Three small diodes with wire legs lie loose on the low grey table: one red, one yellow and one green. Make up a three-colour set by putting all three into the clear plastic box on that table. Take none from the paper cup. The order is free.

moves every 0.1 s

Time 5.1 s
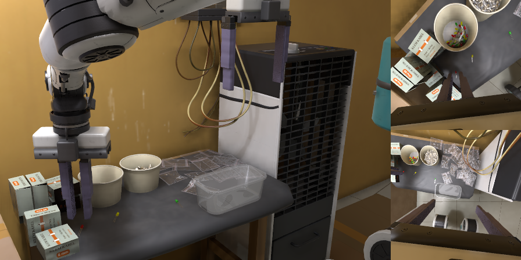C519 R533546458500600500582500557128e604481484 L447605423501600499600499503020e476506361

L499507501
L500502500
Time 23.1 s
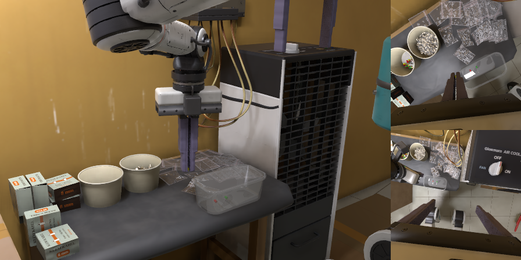C519 R559528467500600500582500557128e628473494 L502590450499600500596501526004e481506379

L550502517500488499500
L550502517500488500500
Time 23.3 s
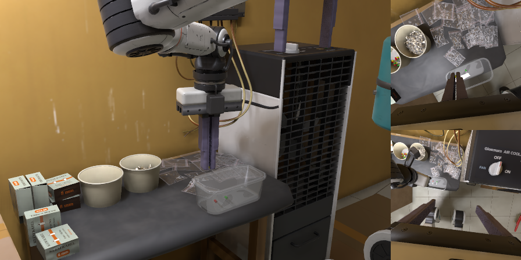C519 R559528467500600500582500557128e628473494 L513591454500600500594500535004e484508384

L548503517500489500500
L537505513500489500500
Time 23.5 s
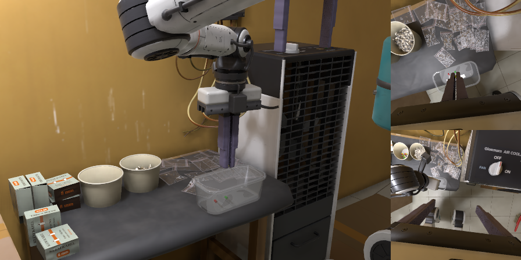C519 R559528467500600500582500557128e628473494 L523592458499600499590501543004e489511391

L524507508501489500500
L512505504501493500500
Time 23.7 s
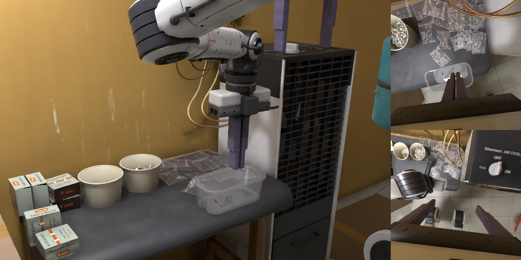C519 R559528467500600500582500557128e628473494 L526593459499600500587501548004e492512394

hold
hold
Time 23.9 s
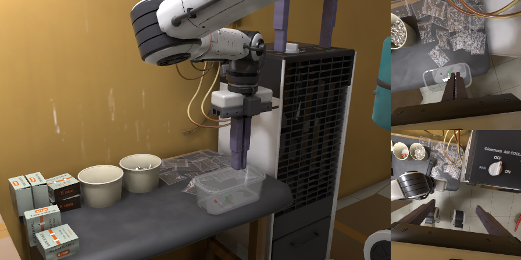C519 R559528467500600500582500557128e628473494 L527593459499600500586501550004e493513394

hold
hold
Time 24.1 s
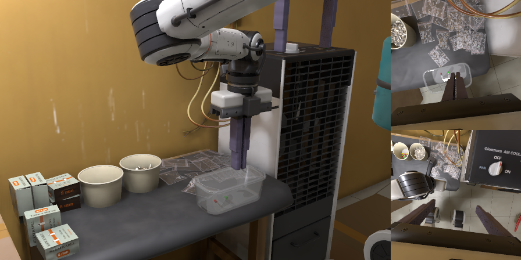C519 R559528467500600500582500557128e628473494 L527593459499600500586501550004e493513394

L499517500
L499534500
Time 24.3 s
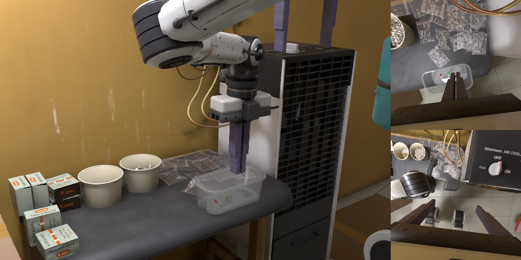C519 R559528467500600500582500557128e628473494 L527598459499600500586501550004e493514394

L500537499
L500529500
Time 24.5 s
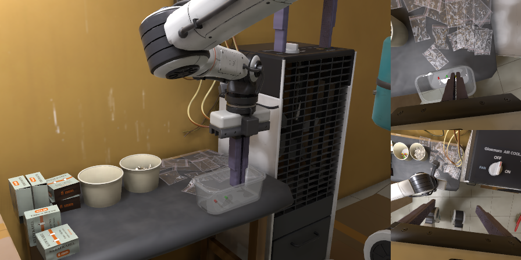C519 R559528467500600500582500557128e628473494 L527606459499600500587501550004e496517394

L500519500
L500510500
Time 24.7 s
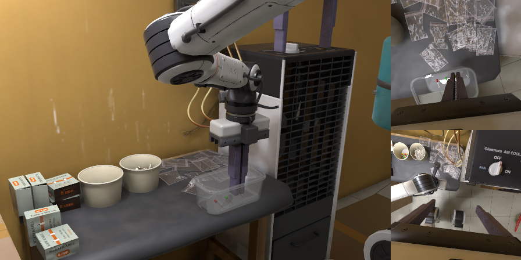C519 R559528467500600500582500557128e628473494 L527609459499600500587501550004e497519394

L500504500
hold
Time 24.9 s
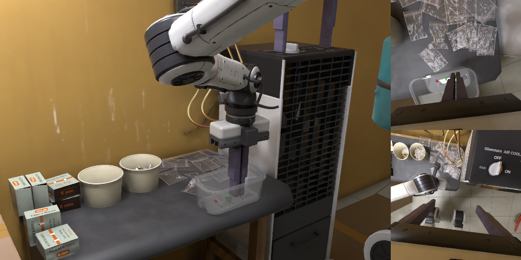C519 R559528467500600500582500557128e628473494 L527610459499600500587501550004e497520394

hold
L500500501500500500516
hold
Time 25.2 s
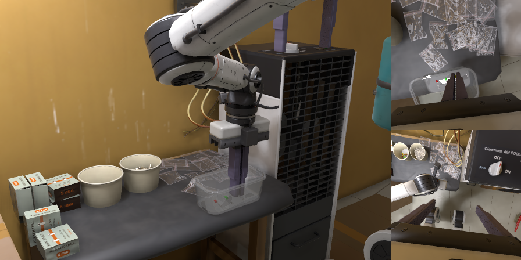C519 R559528467500600500582500557128e628473494 L527610459499600500587501550004e497520394

hold
hold
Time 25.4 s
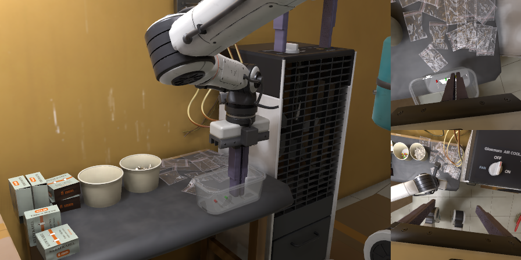C519 R559528467500600500582500557128e628473494 L527610459499600500587501550005e498520394

hold
hold
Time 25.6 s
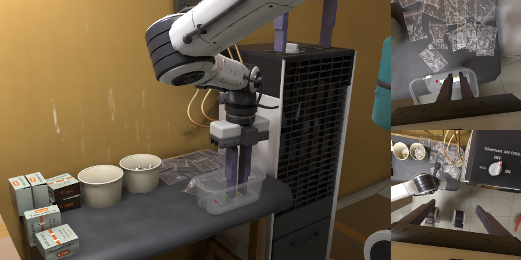C519 R559528467500600500582500557128e628473494 L527610459499600500587501550020e498520394

hold
hold
L500485499
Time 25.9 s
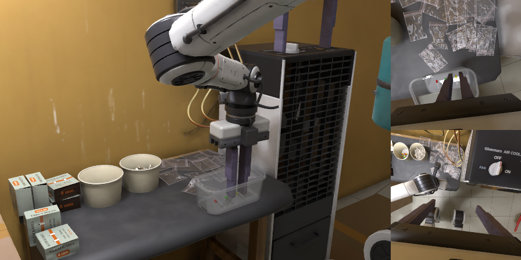C519 R559528467500600500582500557128e628473494 L527610459499600500587501550020e497520394

L500470499
L500461500
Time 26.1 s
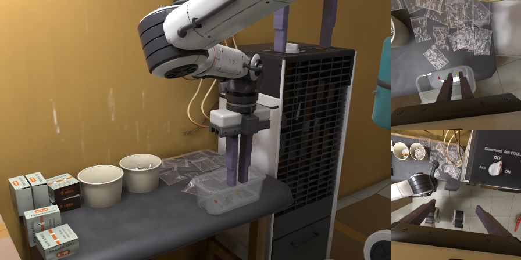C519 R559528467500600500582500557128e628473494 L527601459499600500587501550020e495517394

L500459500
L500456500
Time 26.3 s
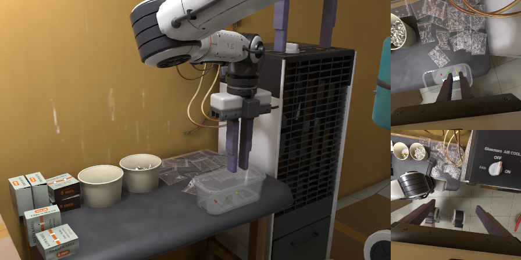C519 R559528467500600500582500557128e628473494 L527594459499600501587500550020e493513394

L501458500
L500464500
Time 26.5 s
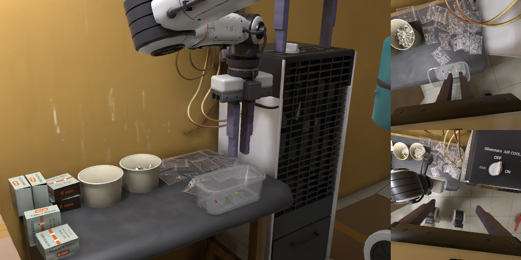C519 R559528467500600500582500557128e628473494 L527585459499600501587500550020e491509394

L500473500
L500485500
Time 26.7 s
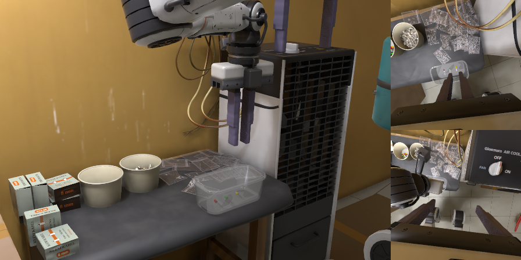C519 R559528467500600500582500557128e628473494 L527578459499600501587500550020e490507394

hold
hold
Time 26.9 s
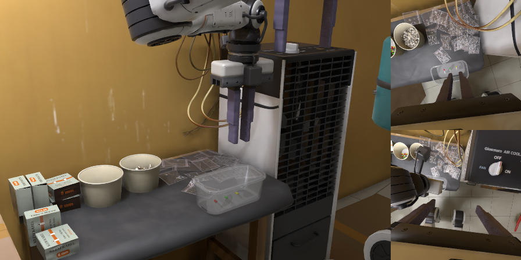C519 R559528467500600500582500557128e628473494 L527577459499600500587501550020e490506394

L501500500
hold
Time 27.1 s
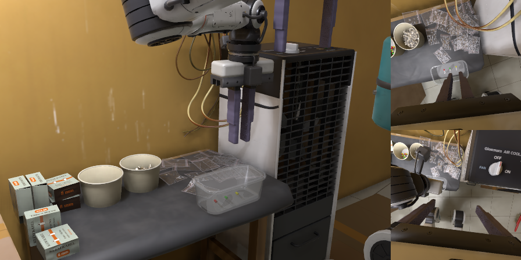C519 R559528467500600500582500557128e628473494 L527577459499600500587501550020e490506394

L500500500
hold
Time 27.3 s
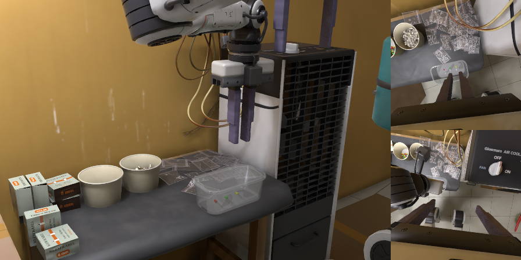C519 R559528467500600500582500557128e628473494 L527577459499600500587501550020e490506394

hold
hold
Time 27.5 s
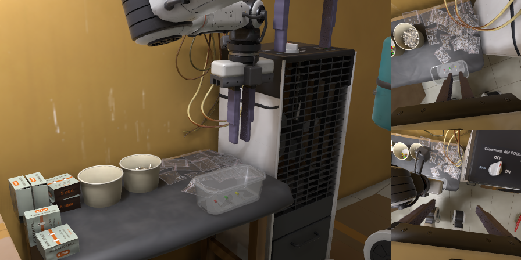C519 R559528467500600500582500557128e628473494 L527577459499600500587501550020e490506394

done
